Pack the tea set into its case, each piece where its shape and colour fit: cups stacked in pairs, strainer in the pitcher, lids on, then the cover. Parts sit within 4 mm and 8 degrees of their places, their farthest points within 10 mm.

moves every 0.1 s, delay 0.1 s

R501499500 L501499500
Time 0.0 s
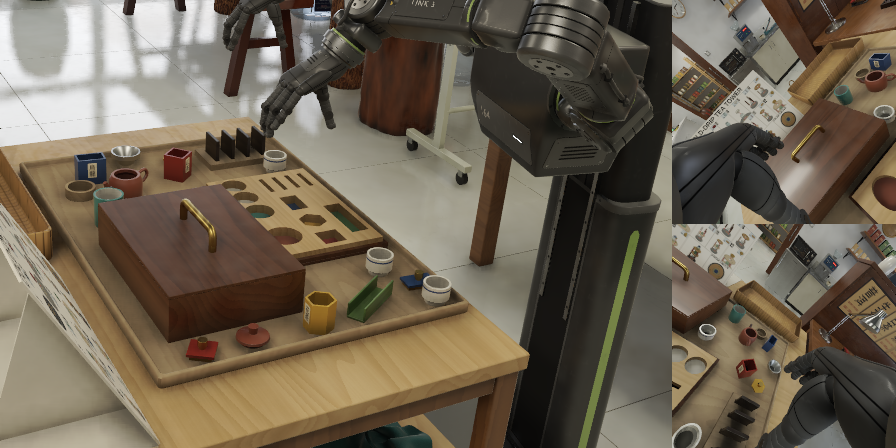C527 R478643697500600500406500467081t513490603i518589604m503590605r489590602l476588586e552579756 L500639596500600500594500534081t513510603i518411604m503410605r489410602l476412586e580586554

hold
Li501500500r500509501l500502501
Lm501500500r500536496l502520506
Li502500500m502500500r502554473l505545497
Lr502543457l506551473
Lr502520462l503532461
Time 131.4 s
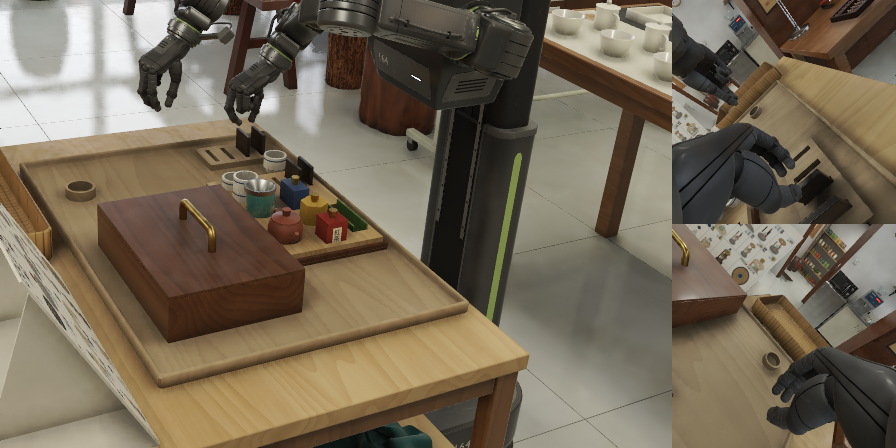C527 R438667677500600500424500435012t512526605i520552606m505552605r492533555l483533550e461600765 L474682704500600500587500549016t512475604i520446605m506447605r492466555l482467550e517608649

L501520501e495519499
L501520500e495520500
L501515500e497515499
L501511500t500497500i500503500m500503500
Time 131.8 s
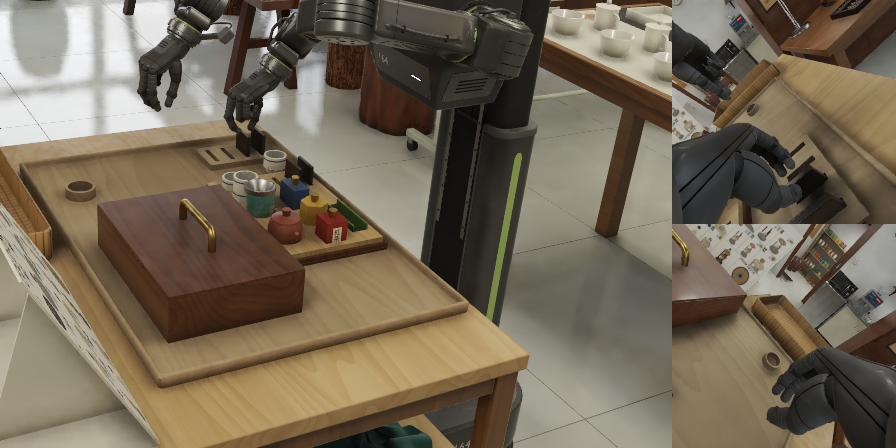C527 R438667677500600500424500435012t512526605i520552606m505552605r492533555l483533550e461600765 L474688704500600500587500549016t512475604i520446605m506447605r492466555l482467550e516613650

L501506500t500495500i500505500m500505500
L501504500t500495500i500505500m500505500
Lt500495500i500505500m500505500
Lt500495500i500505500m500505500
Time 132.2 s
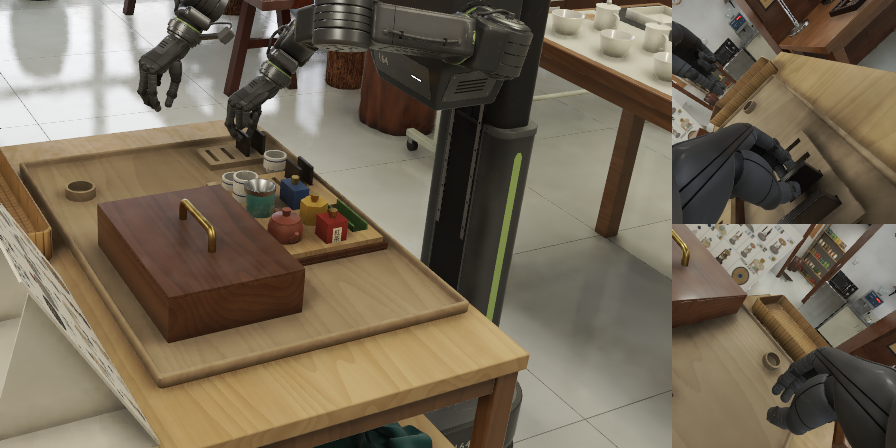C527 R438667677500600500424500435012t512526605i520552606m505552605r492533555l483533550e461600765 L473690704500600500587500549007t512471605i520451605m506451605r492466555l482467550e515615650

Lt500499500i500506500m500505500
Lt500496499i499502499m500501499
Lt501491497i499503498m499502498r500500498l500500498
Lt501490496l501500498
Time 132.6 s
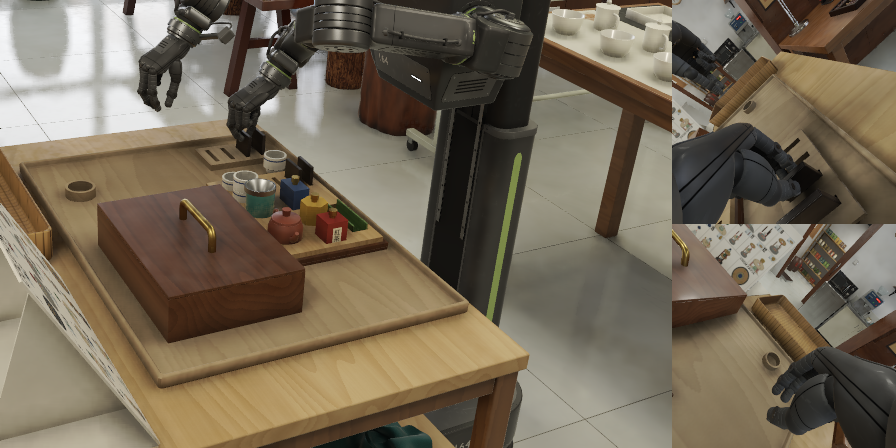C527 R438667677500600500424500435012t512526605i520552606m505552605r492533555l483533550e461600765 L473690704500600500587500549004t512471605i520454606m506454606r492466555l482467550e515615650

Lt501490497i499504499m499505498r500500497
Ll501500498
L502497500t501492498i499506498r500500498
L502494499
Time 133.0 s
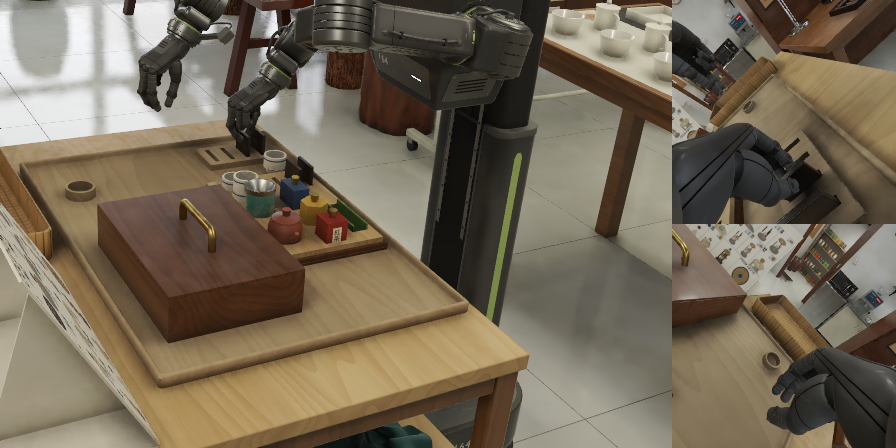C527 R438667677500600500424500435012t512526605i520552606m505552605r492533555l483533550e461600765 L473690704500600500587500549003t512469605i520453606m505453605r492466552l483467548e515615650

L502489498i499505498r500500498l500500498
L503484495e505487494
L507478487e511471490
L513474477r500499498l500499499e518457488
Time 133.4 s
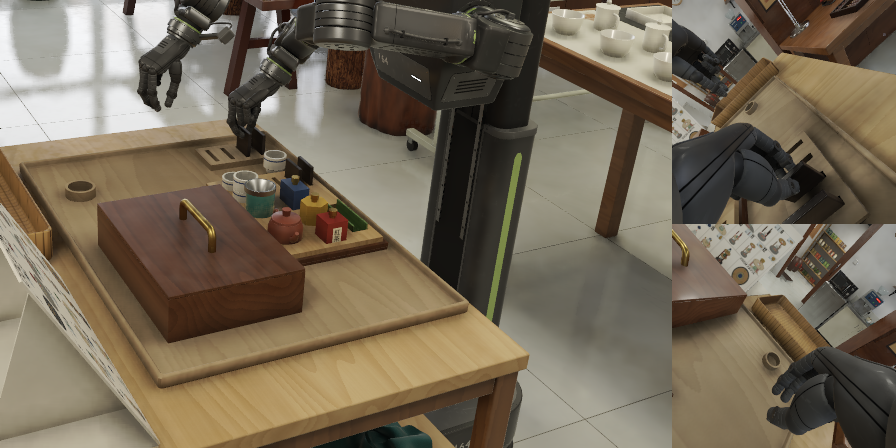C527 R438667677500600500424500435012t512526605i520552606m505552605r492533555l483533550e461600765 L474687703500600500587500549003t512469605i520454605m505454605r492467550l482467546e517611648

L519478463e527447482
L525485451e533452475
L529493442e537466464
L530497439500500499500r499499499l500499499e540481456
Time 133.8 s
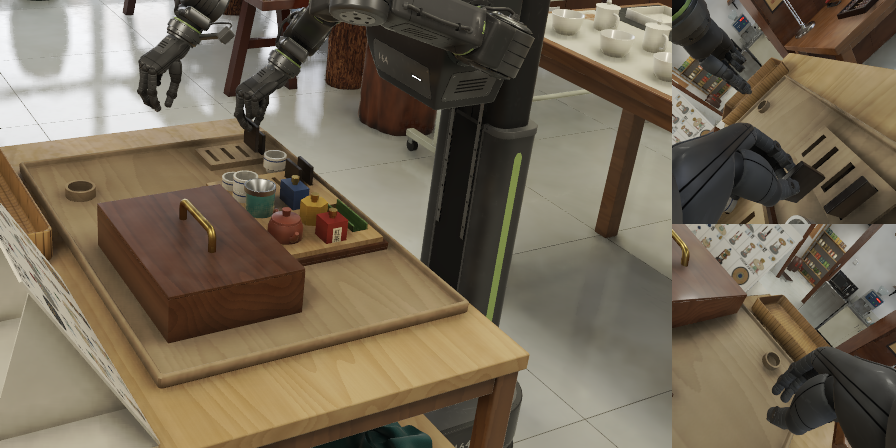C527 R438667677500600500424500435012t512526605i520552606m505552605r492533555l483533550e461600765 L480680692499600500587501549003t512469605i520454605m505454605r492466549l482466545e526596641

L530499440e542491452
L528500444
L524500453
L519500464e532506467
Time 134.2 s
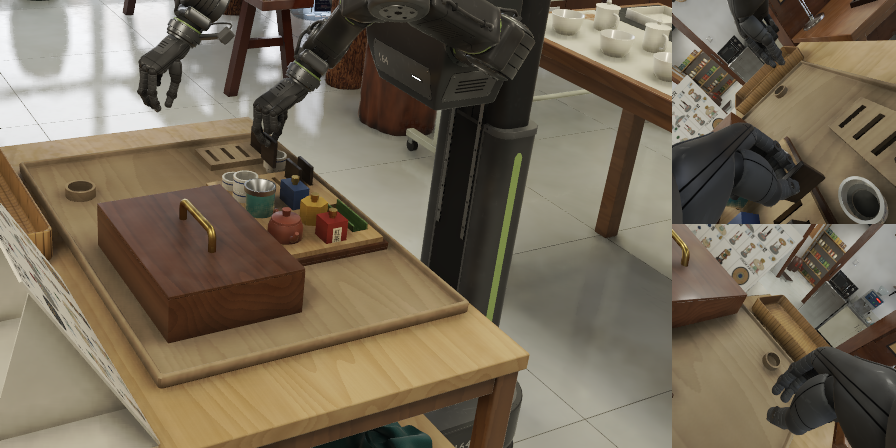C527 R438667677500600500424500435012t512526605i520552606m505552605r492533555l483533550e461600765 L489680673500600500587500549003t512469605i520454605m505454605r491465548l482465544e540594627

L513501478
L507503489
L503507496
L501510499
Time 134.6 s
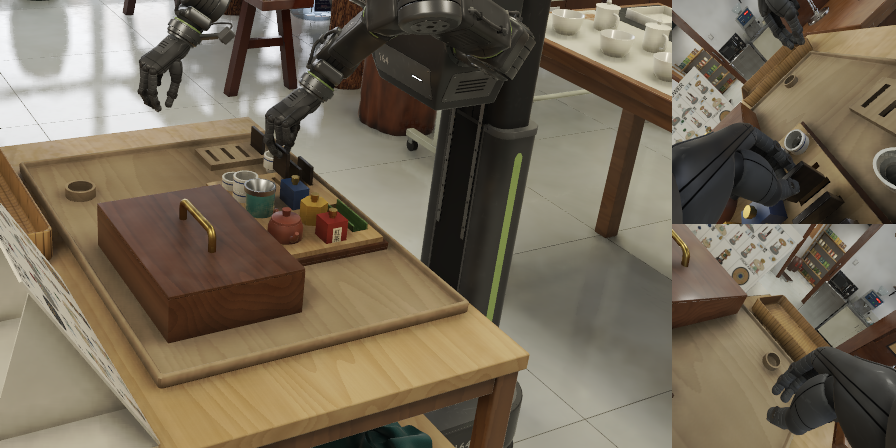C527 R439667677500600500424500435012t512526605i520552606m505552605r492533555l483533550e461600765 L493681666500600500587500549003t512469605i520454605m505454605r491465548l482465544e545596622

hold
L501505500
hold
hold
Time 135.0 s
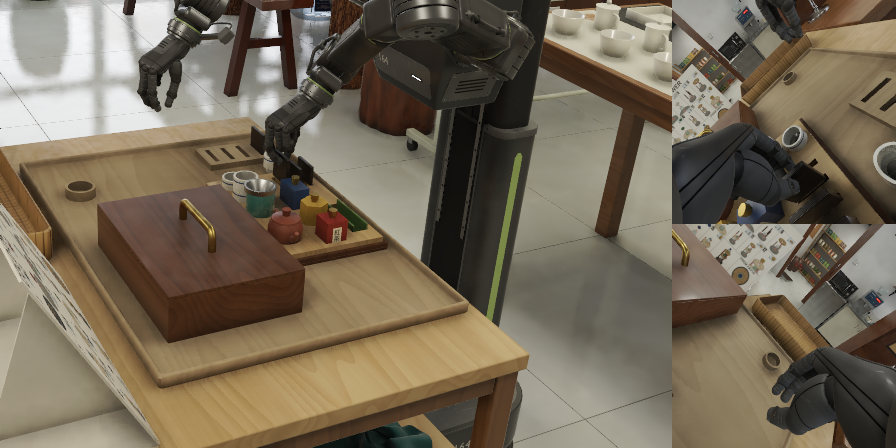C527 R439667677500600500424500435012t512526605i520552606m505552605r492533555l483533550e461600765 L493683665500600500587500549003t512469605i520454605m505454605r491465548l482465544e544598621

hold
hold
hold
L500499501
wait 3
L501500501
L500501501
L500502501
